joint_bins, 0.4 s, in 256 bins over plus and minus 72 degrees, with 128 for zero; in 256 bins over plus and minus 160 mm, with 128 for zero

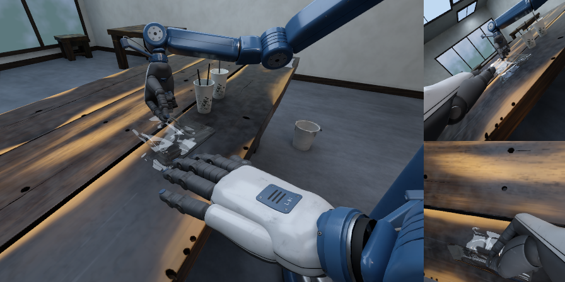R joints 29 38 -3 67 66 -99 67, 729 -461 886, -13 91 -40, 28 -35 -89, 0, tips 22 57 177, 23 76 179, 9 64 89, -14 61 79, -31 60 72. L joints 65 40 -94 103 61 -20 5, 673 -26 879, 13 -28 -95, -39 87 -31, 42, tips 79 -147 106, 38 -204 137, 6 -218 144, -25 -206 138, -56 -171 126. Torso joints 470. Camera 783 153 1210, -28 -77 -58, -94 33 2

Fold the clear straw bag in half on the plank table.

128 128 128 128 128 128 129 0 128 128 128 128 128 128 128 128 128 128 128 128 128 128 128 128 128 128 128 128 128 128 78 128 128 128 128 128 128 128 128 128 128 128 128 128 128 128 128
